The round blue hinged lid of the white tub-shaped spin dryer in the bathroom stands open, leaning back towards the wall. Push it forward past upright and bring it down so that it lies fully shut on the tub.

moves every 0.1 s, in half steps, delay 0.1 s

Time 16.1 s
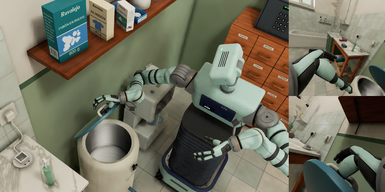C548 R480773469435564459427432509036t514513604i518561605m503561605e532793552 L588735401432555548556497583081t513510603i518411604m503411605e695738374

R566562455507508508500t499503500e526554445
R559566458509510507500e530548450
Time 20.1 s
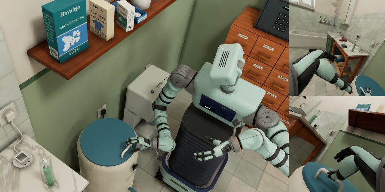C548 R523817449420559486440423520051t513508605i518572606m503571606e565821524 L588735401431554548556497583081t513510603i518411604m503411605e695738374

R537424518t500484498i500515498m500515499e508502488
R525438516t500490498e503502486
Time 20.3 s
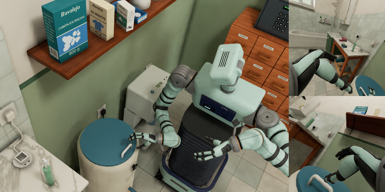C548 R527810450420559486439423520069t513499605i518581606m503580606e566822524 L588735401431554548556497583081t513510603i518411604m503411605e695738374

R512464510i500503499
Rm500502500
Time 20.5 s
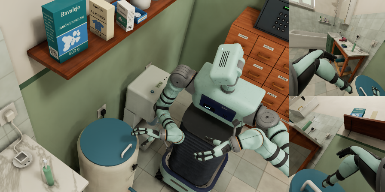C548 R530803452420559486440423520081t512492604i518587605m503588605e567822523 L588735401431554548556497583081t513510603i518411604m503411605e695738374

R501496502
hold
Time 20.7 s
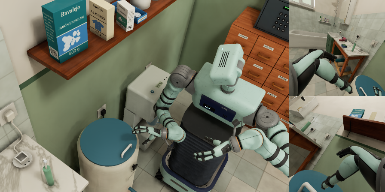C548 R531802452420559486440423520081t512490603i518588604m503589605e566822522 L588735401431554548556497583081t513510603i518411604m503411605e695738374

hold
hold
R499498503502500499500
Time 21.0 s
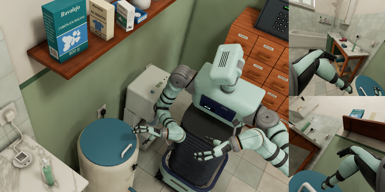C548 R531802452420558486440422520081t512489603i518589604m503590605e567822522 L588735401431554548556497583081t513510603i518411604m503411605e695738374

hold
hold
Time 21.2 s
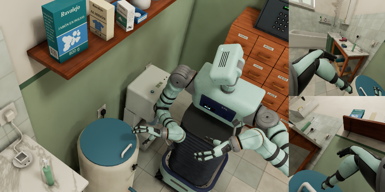C548 R531802452420559486440423519081t512489603i518589604m503590605e566822522 L588735401431554548556497583081t513510603i518411604m503411605e695738374

hold
hold
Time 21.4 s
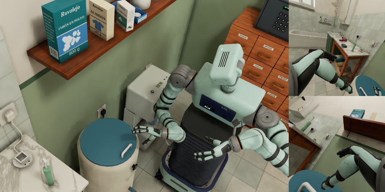C548 R531802452420559487440423519081t512489603i518589604m503590605e566822522 L588735401431554548556497583081t513510603i518411604m503411605e695738374

hold
hold
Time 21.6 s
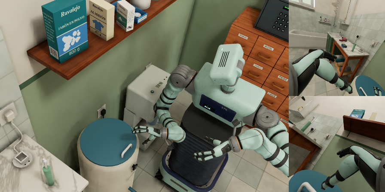C548 R531802452420559487440423519081t512489603i518589604m503590605e566822522 L588735401431554548556497583081t513510603i518411604m503411605e695738374

hold
hold
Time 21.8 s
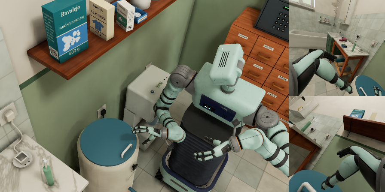C548 R531802452420559487440423519081t512489603i518589604m503590605e566822522 L588735401431554548556497583081t513510603i518411604m503411605e695738374

done
